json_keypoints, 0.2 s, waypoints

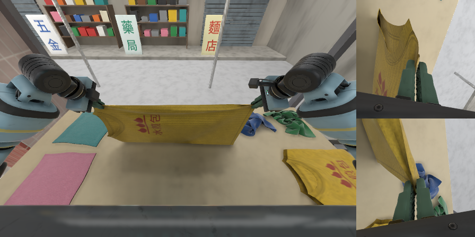R 510 -315 1116, 51 -1 -86, 86 0 51, 5. L 509 318 1113, 50 0 -86, 86 0 50, 5. Base. Head 0 45. Camera 122 0 1424, 71 0 -71, 0 -100 0
{"right": {"points": [449.6, -313.9, 1219.5, 499.3, -314.7, 1109.5, 521.2, -314.8, 1122.3]}, "left": {"points": [448.8, 318.6, 1217.0, 519.8, 318.1, 1119.5, 498.7, 318.1, 1107.2]}, "base": [0.0, 0.0, 0.000], "head": [0.000, 0.785]}

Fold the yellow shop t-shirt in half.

{"right": {"points": [430.7, -313.8, 1198.0, 475.1, -314.6, 1085.8, 496.7, -314.7, 1097.0]}, "left": {"points": [430.0, 318.8, 1196.5, 496.7, 318.4, 1095.8, 473.2, 318.4, 1083.8]}, "base": [-0.1, 0.0, 0.000], "head": [0.000, 0.786]}
